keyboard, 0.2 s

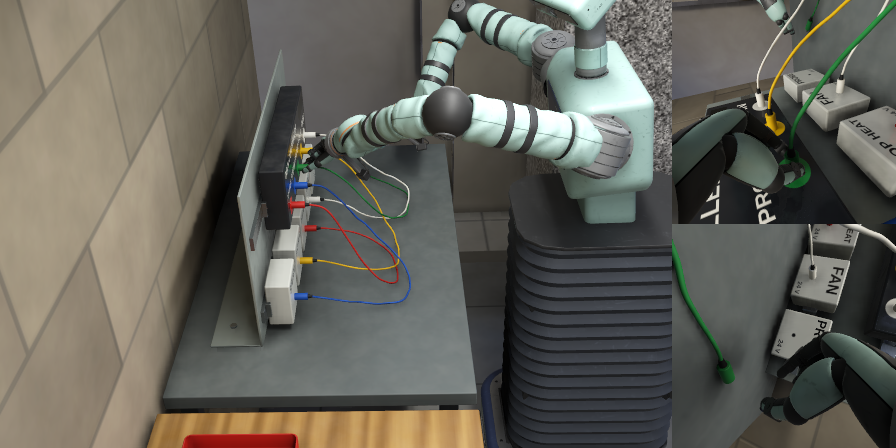R -7 1045 1960, -49 62 61, -78 0 -63, 16, tips 12 19 104, 13 59 105, 6 36 62. L -131 899 1634, -78 63 5, -7 0 -100, 2, tips 15 -29 104, 13 -50 104, 6 -38 52. Base. Camera 1117, -4 54 84, 100 7 0

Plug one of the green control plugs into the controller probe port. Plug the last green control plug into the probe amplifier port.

R> a1 L> x2 thumb -1 1 1
